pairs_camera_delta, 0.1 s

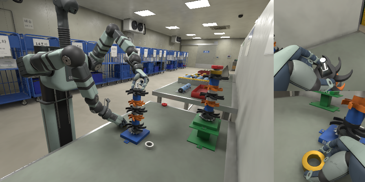R -90 203 826, 25 61 75, 88 18 -43, 28, tips 13 12 105, 12 69 106, 5 36 60, -8 34 54. L 4 -12 668, -36 89 -29, -85 -18 50, 25, tips 14 -13 105, 13 -63 105, 5 -38 53, -8 -36 47. Base. Camera 437, 4 -96 -27

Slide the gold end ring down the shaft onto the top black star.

R: position x=+1 y=+1 z=+0 rotation rx=-0.1 ry=+0.0 rz=+0.0 grip=-15 thumb thumb_x=+1 thumb_y=+17 thumb_z=-3 index index_x=+2 index_y=-17 index_z=-3 middle middle_x=+0 middle_y=+0 middle_z=-3 ring ring_x=+0 ring_y=+0 ring_z=-2 | L: position x=+0 y=+1 z=+1 rotation rx=+0.1 ry=-0.1 rz=+0.1 grip=-15 thumb thumb_x=+1 thumb_y=-16 thumb_z=-2 index index_x=+2 index_y=+16 index_z=-3 middle middle_x=+0 middle_y=+0 middle_z=+0 ring ring_x=+0 ring_y=+0 ring_z=+0 | base forward=+0 left=+0 turn_left=+0.0
